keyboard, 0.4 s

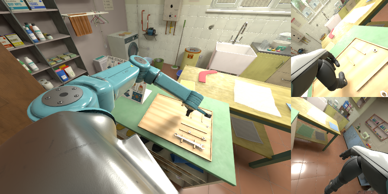R 536 315 -240, 0 100 -1, 92 0 39, 96, tips 15 -12 123, 21 106 124, 4 106 125. L 274 506 375, 0 100 0, -53 0 -85, 11, tips 18 -29 106, 18 -65 108, 6 -43 74. Base. Head 53 45. Camera 1458, 0 70 71, 100 0 0

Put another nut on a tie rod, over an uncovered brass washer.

L> d88 f17 s36 e11
